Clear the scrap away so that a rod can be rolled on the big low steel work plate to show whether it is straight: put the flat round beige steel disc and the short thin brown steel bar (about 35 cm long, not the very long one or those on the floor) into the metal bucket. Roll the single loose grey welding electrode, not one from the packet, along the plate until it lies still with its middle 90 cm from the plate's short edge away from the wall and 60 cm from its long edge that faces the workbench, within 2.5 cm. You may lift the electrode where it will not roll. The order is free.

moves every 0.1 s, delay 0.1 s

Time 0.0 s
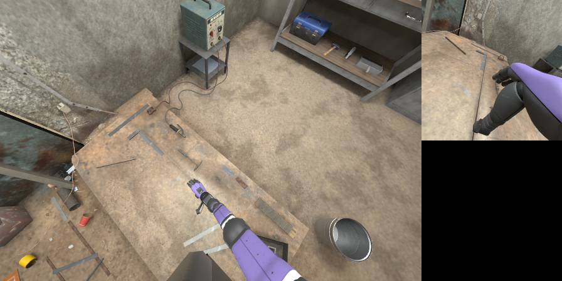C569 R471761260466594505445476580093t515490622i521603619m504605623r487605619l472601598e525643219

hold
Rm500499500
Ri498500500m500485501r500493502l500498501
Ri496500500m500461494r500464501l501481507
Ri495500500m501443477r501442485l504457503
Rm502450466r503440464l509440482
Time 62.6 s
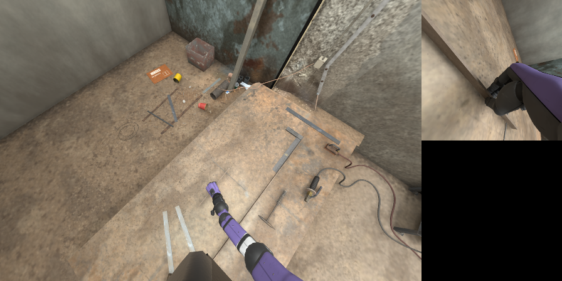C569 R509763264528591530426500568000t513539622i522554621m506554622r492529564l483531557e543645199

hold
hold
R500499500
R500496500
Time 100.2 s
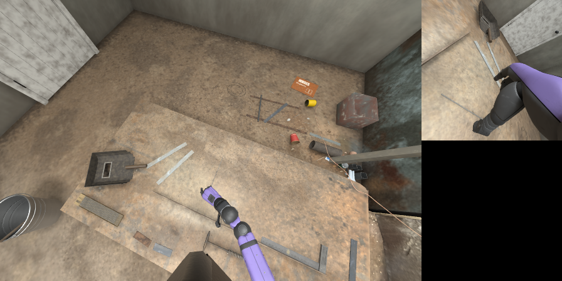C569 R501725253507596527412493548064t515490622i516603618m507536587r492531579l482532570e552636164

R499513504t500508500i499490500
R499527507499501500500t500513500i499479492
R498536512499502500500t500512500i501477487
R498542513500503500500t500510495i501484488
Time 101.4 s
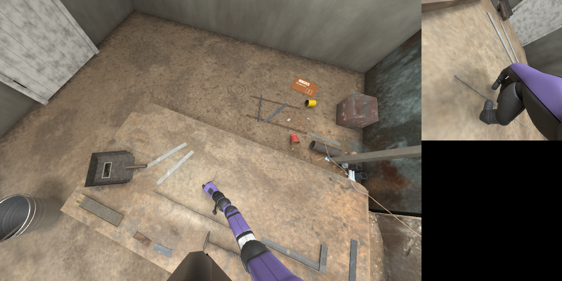C569 R501766263511596526415496553009t517527604i518566605m507536587r492531579l482532570e540645201

Rt500501500
Rt500502501m500500501
Rt500505499i500495498m500500499r500500499l500500499
Rt500502500i500501500m501500500r499500500l500501500
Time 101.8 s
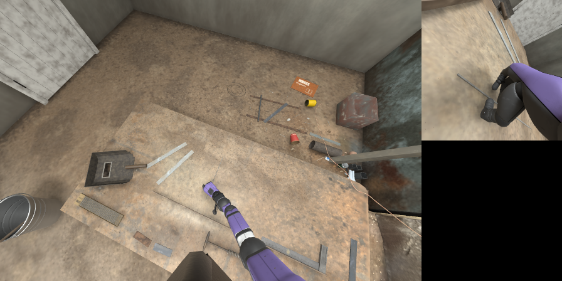C569 R502767262512596526415496553006t517529604i518565605m506536587r492531578l482532570e539645203

hold
R499500499m500500501
hold
hold
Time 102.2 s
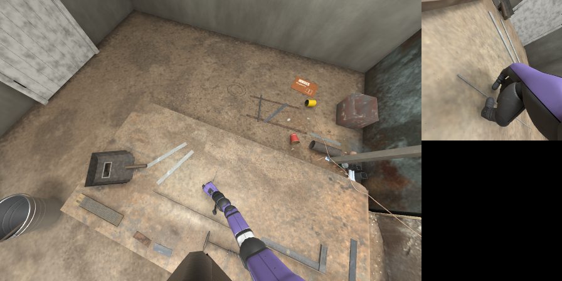C569 R501767262512596525415496553005t517531604i518566605m507536587r491531578l481533570e539645203

hold
hold
R500501500
R500503499
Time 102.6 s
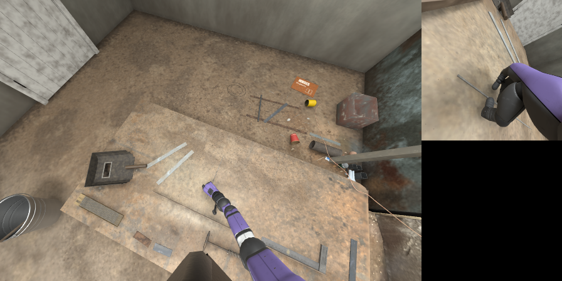C569 R501767262512596525415496553005t517531604i518566605m506536587r491531578l481533570e539645203

R500503499
R500503499
R500503499
R500504500
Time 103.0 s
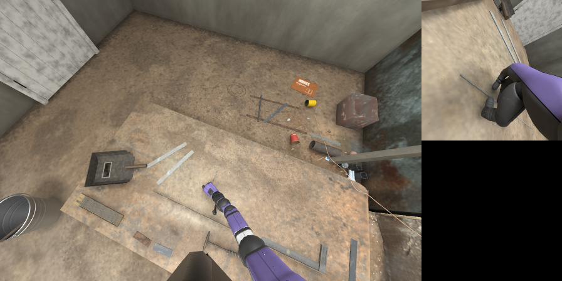C569 R501768262512596525415496553005t517531604i518566605m506536587r491531578l481533570e538645205

R500504501
R500503501
R501499500i499501501
R501499499t500499500
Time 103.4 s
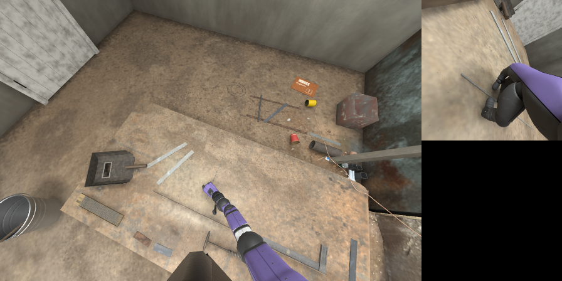C569 R501769262511596526415496553005t517531604i519564604m506536587r491531578l481533570e537645208

hold
hold
hold
hold
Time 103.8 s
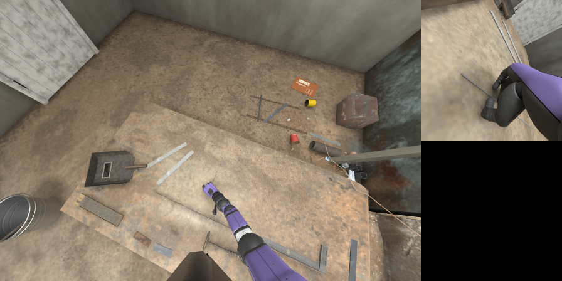C569 R501769262512596525415496553006t517530604i518565605m506536587r491531578l481533570e538645206

R500501500
R500502500
R500503500t500505500i500495499
R500502499
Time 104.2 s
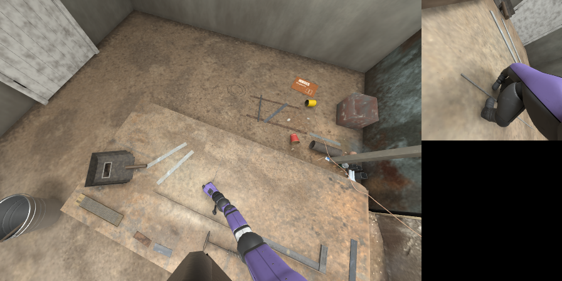C569 R501769262511596526415496553005t517530604i518564604m506536587r491531578l481533570e537645207

Ri500496500
Ri500496500
R502501498t501502501i501496500
Ri501496500
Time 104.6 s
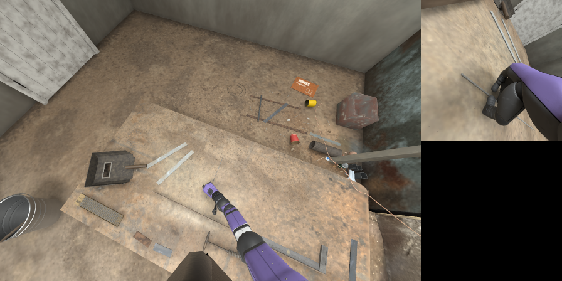C569 R501769262511596526415496553000t517535603i519559603m506536587r491531578l481533570e537645208

Rt500503500i500496499
Rt500503500i500496499
Rt500503500i500496499
R500501500t500503501
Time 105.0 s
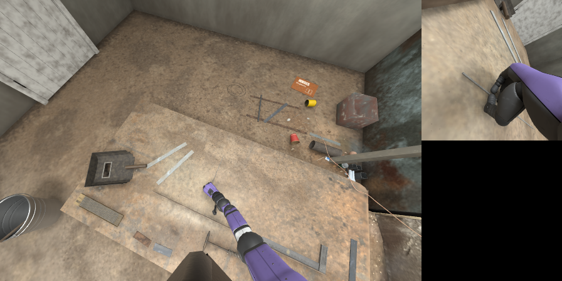C569 R501769262512596525415496553000t517539603i520554603m506536587r491531578l481533570e537645207

hold
Rt501503501
Rt501499500m500500499l501500500
Rt501501499i501496498m500499497r501499496l501499498
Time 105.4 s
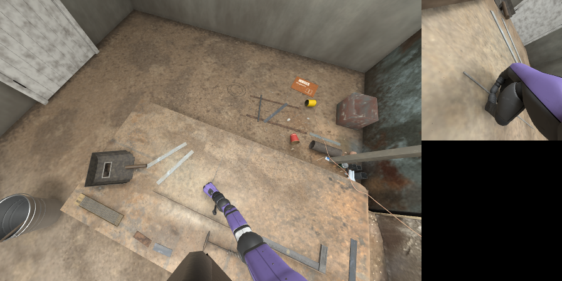C569 R501769262512596525415496553000t517541604i520553603m506536587r491531578l481533570e537645207

Rt501502498i501495497m500498496l502499496
Rt501504498m500498496r501499496
Rm500498496r500499496l502500496
Rm500498496r500499496l501499496
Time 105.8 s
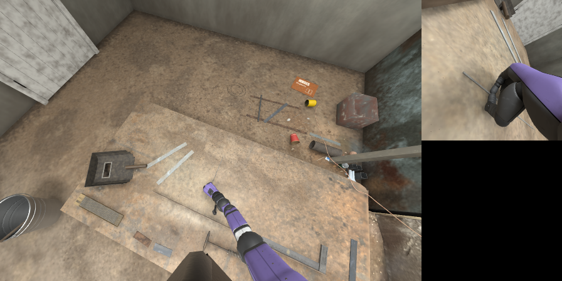C569 R501769262512596525415496553000t517540603i520552602m506534583r492530575l483532566e537645208

Rm500499496r500499496l501499496
R499501498t502510495i502492495m500499496r500499496l501499496
R497500493t503517489i504486489m500499496r500499496l500500498
R495500489t504523483i505481483m500499496r500499496l500500498
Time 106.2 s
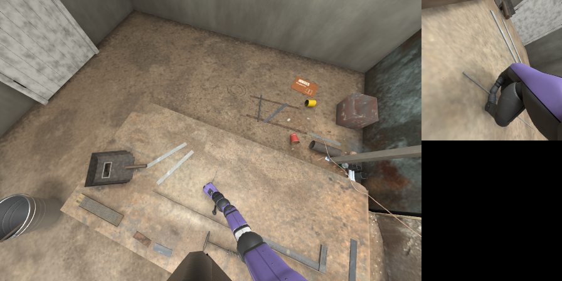C569 R501769261512596526415496553000t517540603i520552602m507533578r492529570l484530561e537645207

R494500487t504523482m500500496r500499496l500500498
R495501487t504524480i504484485m500500497r500500496
R495501489t505522482i504485486m500500497l501501498
R496501490t504520484i503486488m500500499r500500499l500501500
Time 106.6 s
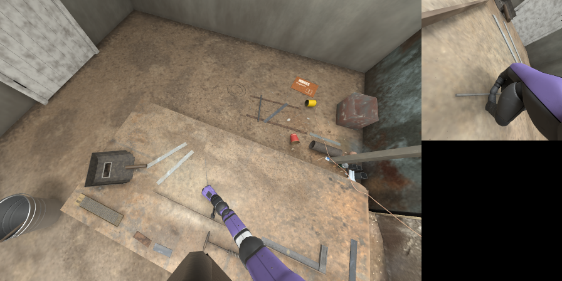C569 R499769257512596525415496553000t516541604i521549600m507532573r492528566l483530558e538645204

R497500493t503511493i501496497m500501503r500500503l501500504
Rt501497499i498510503m500501506r499502510l500501509
Rt501491501i497516505m500503512l499501511
Rt500490501
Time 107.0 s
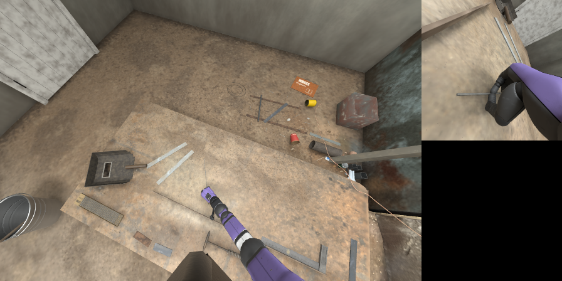C569 R498769255512596525415496553000t517540603i520554601m507533577r492529573l483531564e539645203

R500500501t500492502i498509503r500501503l499501505
Rt500495501m499501503r500501502
Rt500496500m499501502
Ri499502501
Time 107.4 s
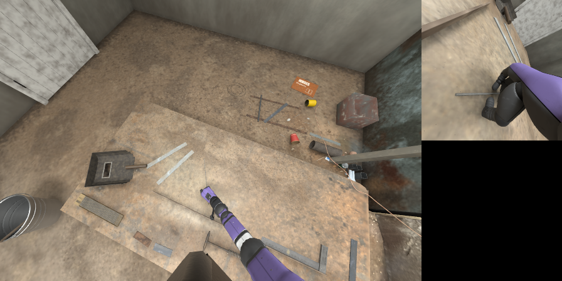C569 R498769255512596525415496553004t517531604i518565605m506535586r491531578l482532570e539645203

Rt501498500i500502501
Rt501500500
Rt501501500
Rt500501500
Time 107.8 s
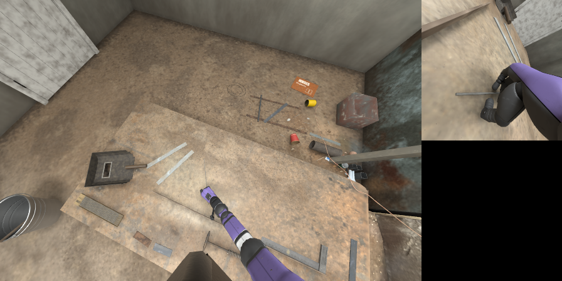C569 R498769255511596525415496553007t518529604i518565605m506536586r491532578l482532570e539645202

Rt500501500
hold
R500495500t500499500i499504501
R501484499499500499500
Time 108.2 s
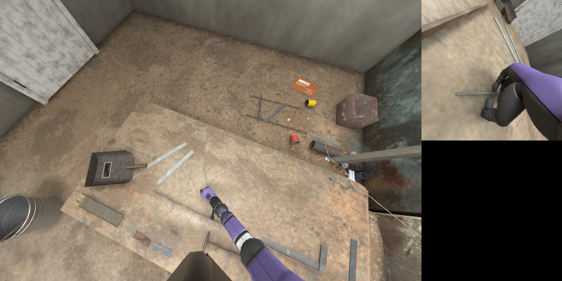C569 R498769255511596525415496553006t518530604i518566605m506536586r491532578l482532570e540645202

R503474496498500498500t499495500i499505500
R507467491496500496500t499489503i499510499
R510463488494500495500t499493502i499503500
R512458485493500495500t499494501i499505499
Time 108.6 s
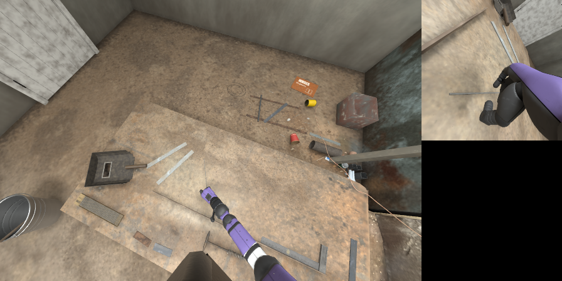C569 R500757252516597521415502553019t517522606i517575605m506536586r491532578l482532570e550644190

R514455483493500494500t499495503i499506506
R514459483494500495500t498491506i498510508
R511466487495500496500t499488512i499512514
R506478493497500497500t500488512i500508511
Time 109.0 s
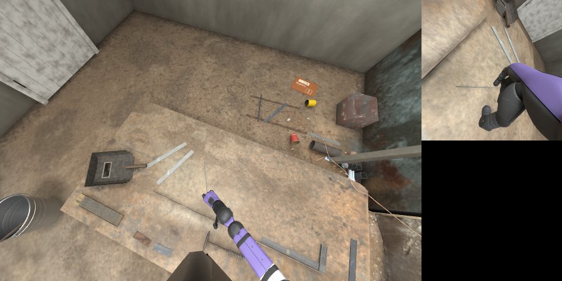C569 R506739244523597511416514552031t515514611i515583613m506536586r491532578l482532570e561638176

R501491498
Rt502496504i501503502
R500500500t501498501i500503500
Ri500502500
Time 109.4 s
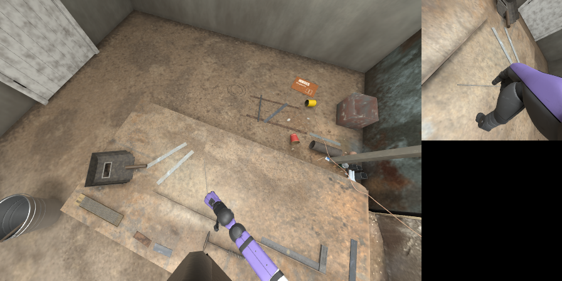C569 R507735243525596510416516552045t517504622i516591622m506536586r491532578l482532570e564637173

Rt499499500 B505501500
R500501501t499500500 B516505500
Rt499500500 B530510500
Rt499500500 B542515500
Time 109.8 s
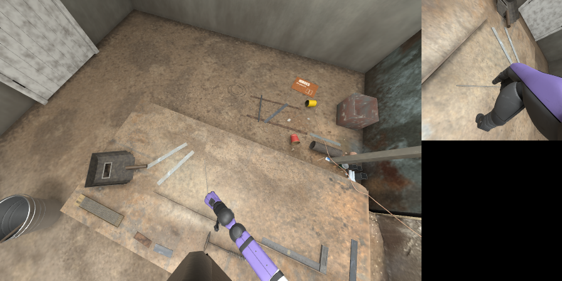C569 R508735243525596510416517552047t516503622i515593622m506536586r491532578l482532570e565636172

B551518500
B556519500
B556519500
B551517500
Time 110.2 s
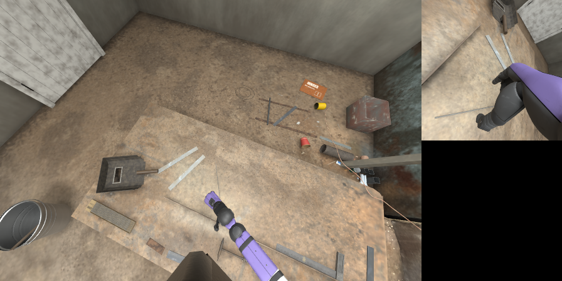C569 R507735243525596510416516552047t515503622i515593622m506536586r491532578l482532570e567637172

B543515500
B532511500
B519506500
hold
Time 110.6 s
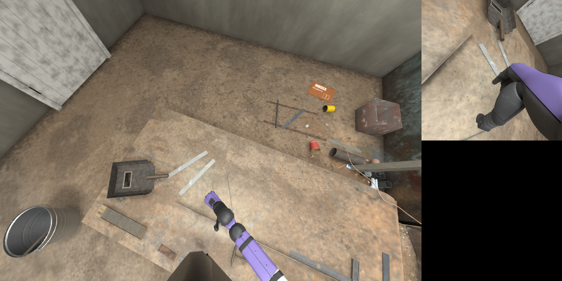C569 R506735243525596510416516552047t515503622i515593622m506536586r491532578l482532570e565637172

R504500498
hold
hold
hold
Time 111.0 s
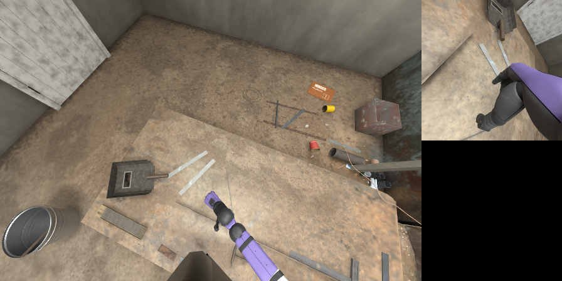C569 R507735243525596510416517552047t515503622i515593622m506536586r491532578l482532570e564637173

hold
hold
R505509504499507500500t500503498i499497499
R509519508499514500500t501509491i500491491
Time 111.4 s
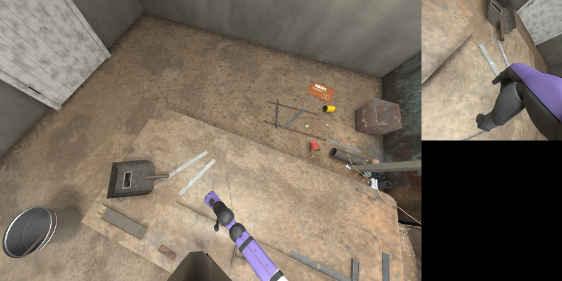C569 R507735243525596509417517553046t515503622i515592622m506536586r491532578l482532570e564637173

R514526513500520500500t501514485i501487483
R518530515500524500500i502490485
R522531516502526500500t500510491i501490492
R524529517504527500500t499503498i500497498r500500499
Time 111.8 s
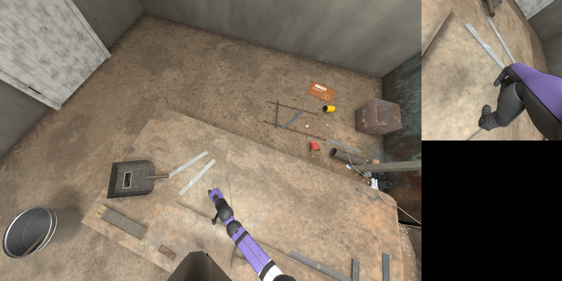C569 R514747248526597500437517576025t516517608i516578606m506536586r491532578l482532570e561639179

R526525517506527499500t501513496i502487495m501499497r500499496l501500498
R528522518507526499500t501502499i501496498m501500500r500500499l501500501
R529518519509524499500t501509497i502490496m500499498r500499497l501500499
R528516517510521499500t500497500i499504502m500501502r500500501l500500502
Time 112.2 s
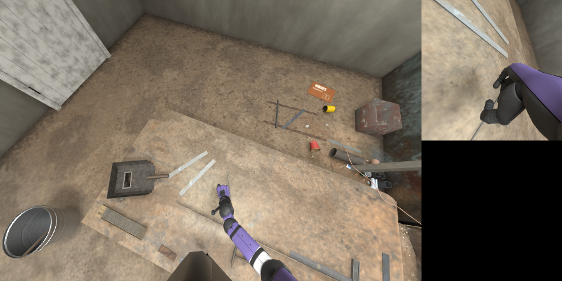C569 R526758256526597498472509596012t517525604i518569603m507536585r491531577l482532569e555643188

R519518512508514498500r500500501
R509521507505506499500m500501502
R502514503502502499500
Rt500499500
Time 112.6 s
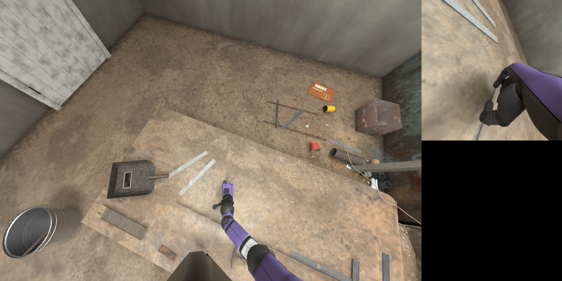C569 R533766260527596503489500599016t517524604i517572605m507536587r491531578l482532570e545645198

hold
hold
hold
hold
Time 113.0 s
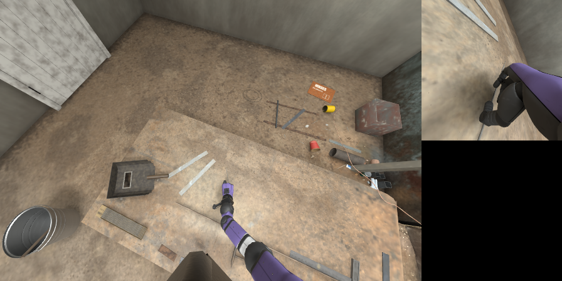C569 R533766260528596503490500599016t517523604i517573605m507536587r491531578l482532570e543645200

R500501500
R500502500
R500503500
R499504500
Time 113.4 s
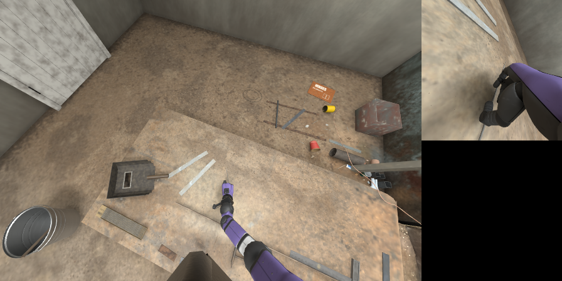C569 R533767260528596503490500599016t517523604i517573605m507536587r491531578l482532570e542645200

R500504500
R500503500
R500503500
R500503500
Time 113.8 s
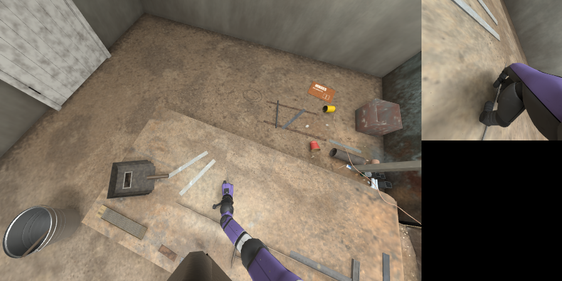C569 R533768260528596503490500599016t517523604i517573605m507536587r491531578l482532570e540645202

R500503500
R500500500
R500499499
hold
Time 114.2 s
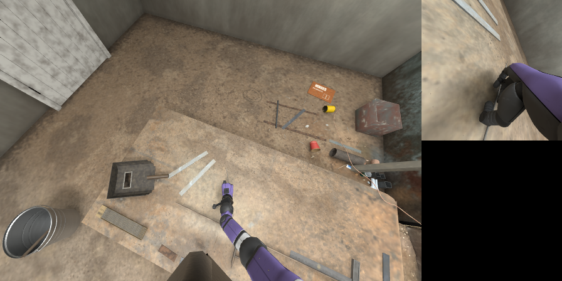C569 R533769260528596503490500599016t517523604i517572605m507536587r491531578l482532570e539645203

R500500500
hold
hold
R501500500
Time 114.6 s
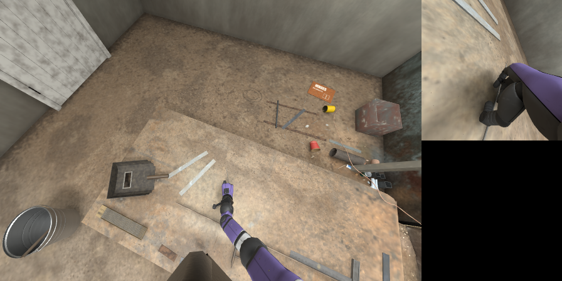C569 R533769260528596503490500599016t517523604i517573605m507536587r491531578l482532570e539645203

R502501500
R506501500
R510501500
R513501499i500501501
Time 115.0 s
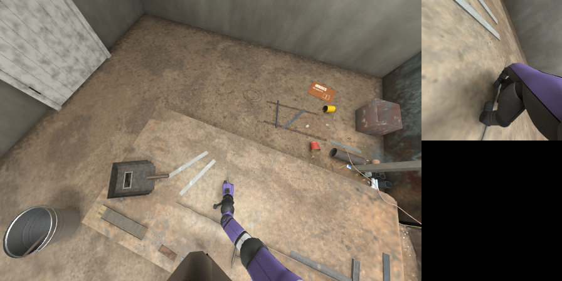C569 R534769260528596503490500599016t517523604i517572605m507536587r491531578l482532570e540645203

R512500499
R512501499
R512501498
R512501498
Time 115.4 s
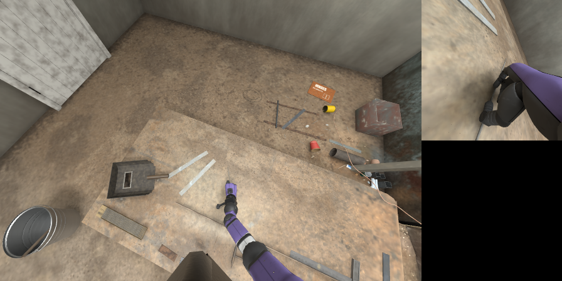C569 R539769260528596503490500599016t517523604i517572605m507536587r491531578l482532570e541645200

R513501497
R513502497i499501501
R512502497
R512502497
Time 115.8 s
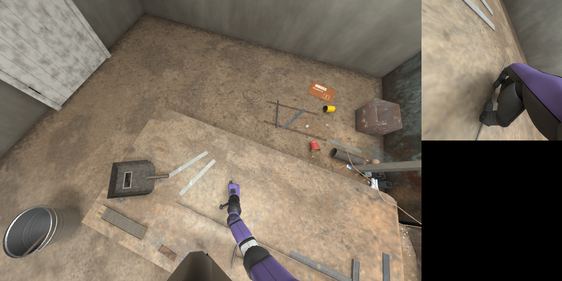C569 R544769259528596503490500599016t517523604i517572605m507536587r491531578l482532570e542645197

R513501497
R513502497499500500500
R512502497
R508501498i499501502
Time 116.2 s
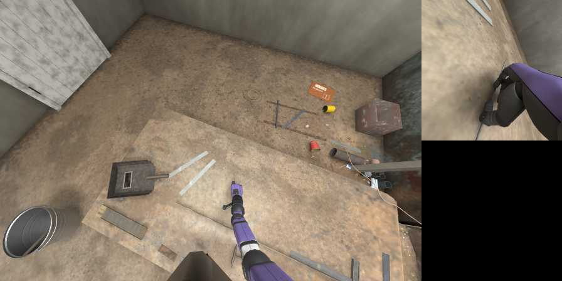C569 R548769259527596503489500599016t517523604i517572605m507536587r491531578l482532570e540645194

hold
hold
R501502499
hold
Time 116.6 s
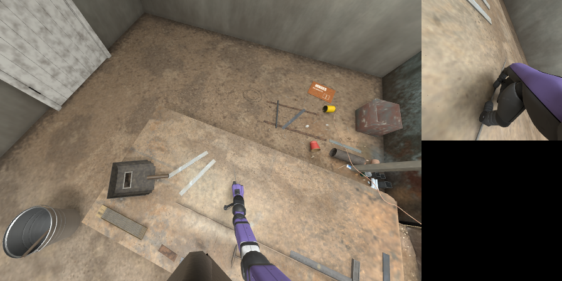C569 R549768259527596503489500599016t517523604i517572606m507536587r491531578l482532570e539645193

Ri499502501
hold
R498497498t500499500i499503500
R491485498499500500500
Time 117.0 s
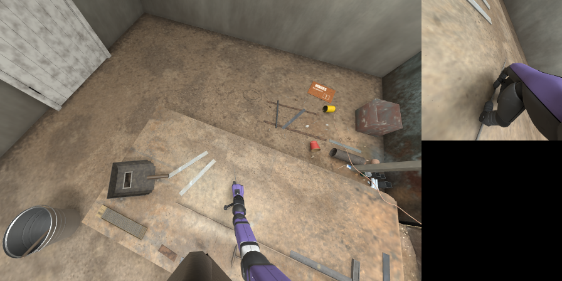C569 R549768258527596503489500599017t517523604i517573606m507536587r491531578l482532570e539645193

R484472499499499502500t499493502i499507500
R480462499498499505500t498489506i498509506
R479456499497498507500t499494502i499504501
R480452499497496508500t499492508i500507510
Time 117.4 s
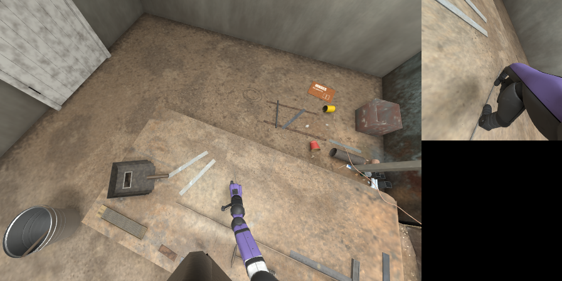C569 R542755258523597501488502599029t516515608i515582609m506536587r491531578l482532570e545642180

R482452498497494507500i500505507
R486458498498494504500t499490511i500510510
R491469499499496502500t498486508i500513504
R496485500t499488506
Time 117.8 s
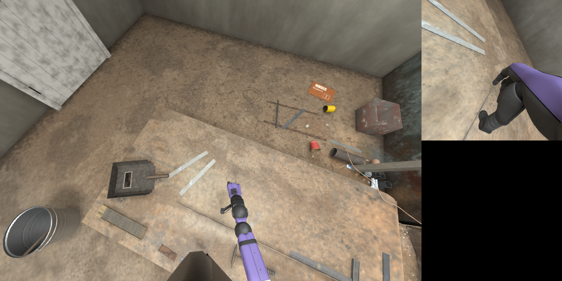C569 R535736257515599499480504598043t515505618i515591620m506536587r491531578l482532570e546637165

R499496500t501492502
hold
hold
hold
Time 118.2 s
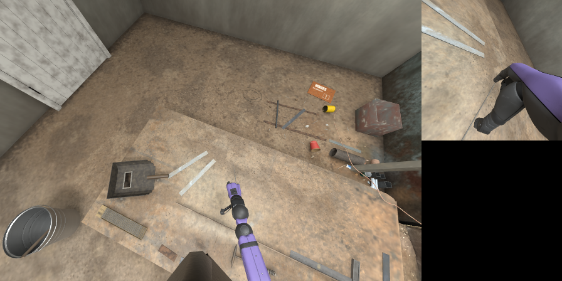C569 R535734257515599499480504598057t515495622i515599620m506536587r491531578l482532570e546636163

hold
R500501501500500501500
hold
hold
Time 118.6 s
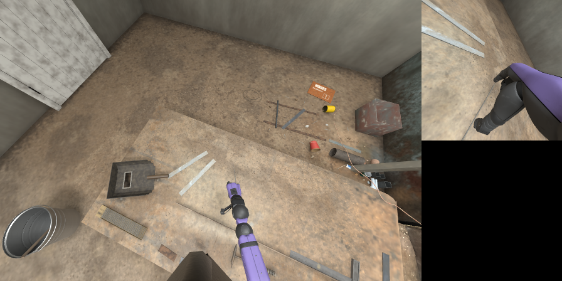C569 R535734257514599498480504598058t515495622i515599620m506536587r491531578l482532570e545636163

hold
hold
hold
hold
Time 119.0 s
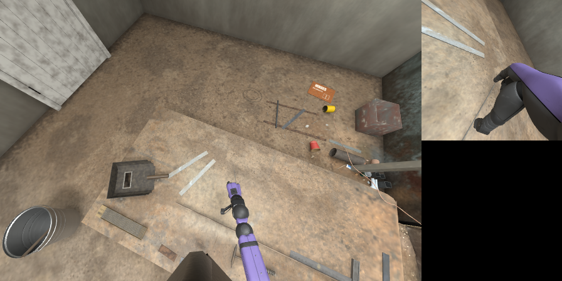C569 R535734257514599499479504598058t515495622i515599620m506536587r491531578l482532570e544636163

hold
hold
hold
hold
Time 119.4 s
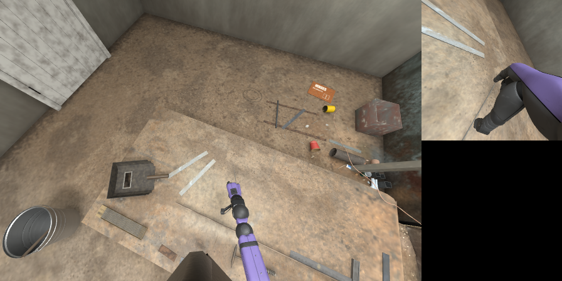C569 R535734257514599499480504598058t515495622i515599620m506536587r491531578l482532570e544636163

hold
hold
hold
hold
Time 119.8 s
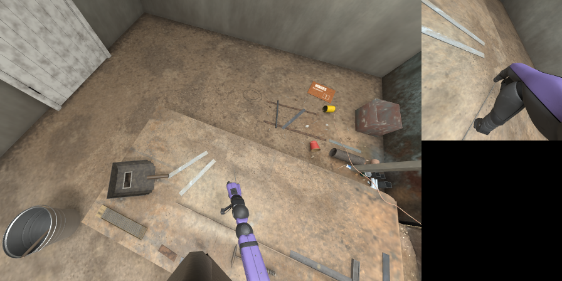C569 R535734257514599499480504598058t515495622i515599620m506536587r491531578l482532570e544636163

hold
hold
hold
hold
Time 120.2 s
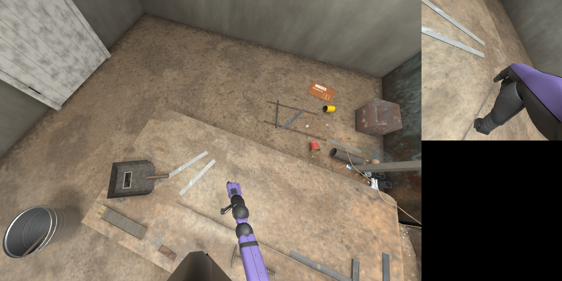C569 R535734257514599499480504598058t515495622i515599620m506536587r491531578l482532570e544636163

hold
hold
hold
hold
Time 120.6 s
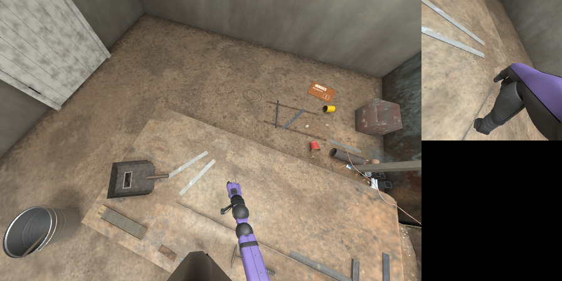C569 R535734257514599499480504598058t515495622i515599620m506536587r491531578l482532570e544636163

hold
hold
hold
hold
